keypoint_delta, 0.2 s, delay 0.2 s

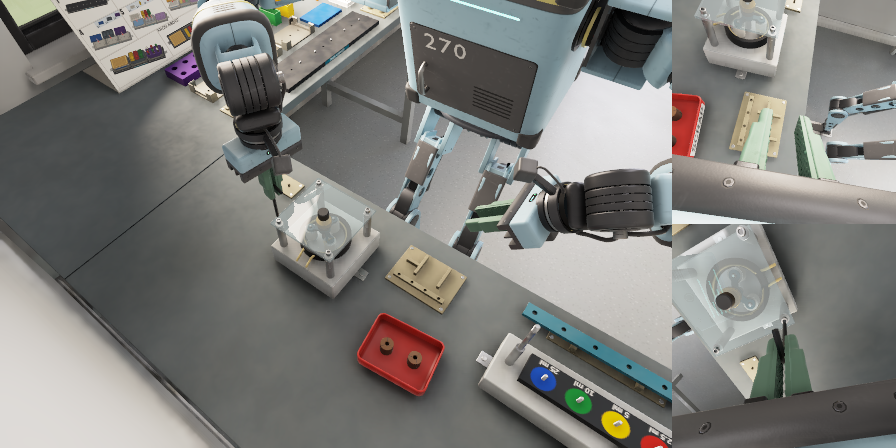R -126 557 493, 0 100 0, -76 0 -65, 5. L 215 571 433, -56 71 43, 61 0 79, 24. Base. Camera 781, -3 80 60, 100 3 0

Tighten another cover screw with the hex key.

R501510500495499497502499503 L500500500500499500500500500 B500500500
